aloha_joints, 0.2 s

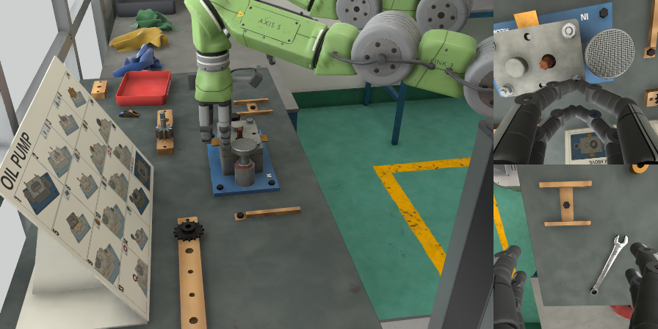R joints 33 -13 89 36 122 145 89, 445 -432 110, 0 0 -100, 100 1 0, 126, tips 18 -74 147, 18 74 146, -18 74 147, -18 -75 147. L joints -30 17 68 17 45 -128 -24, 539 -66 95, 0 0 -100, 17 99 0, 0, tips 19 6 146, 18 -7 147, -18 -4 146, -18 5 146. Torso joints 831. Base. Camera 584 834 606, -10 -84 -54, -99 12 -2
[-0.523, 0.298, 1.189, 0.297, 0.793, -2.227, -0.424, 0.00, 0.019, 0.006, 0.146, 0.018, -0.007, 0.147, -0.018, -0.004, 0.146, -0.018, 0.005, 0.146, 0.572, -0.230, 1.545, 0.628, 2.131, 2.531, 1.552, 1.00, 0.018, -0.074, 0.147, 0.018, 0.074, 0.146, -0.018, 0.074, 0.147, -0.018, -0.075, 0.147, 0.831, 0.000, 0.000, 0.000]

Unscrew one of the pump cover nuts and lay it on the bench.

[-0.526, 0.294, 1.180, 0.313, 0.798, -2.235, -0.479, 0.00, 0.019, 0.006, 0.145, 0.018, -0.005, 0.144, -0.018, -0.004, 0.144, -0.018, 0.005, 0.144, 0.573, -0.231, 1.547, 0.629, 2.129, 2.534, 1.549, 1.00, 0.018, -0.074, 0.146, 0.018, 0.074, 0.147, -0.018, 0.074, 0.147, -0.018, -0.074, 0.147, 0.831, 0.000, 0.000, 0.000]
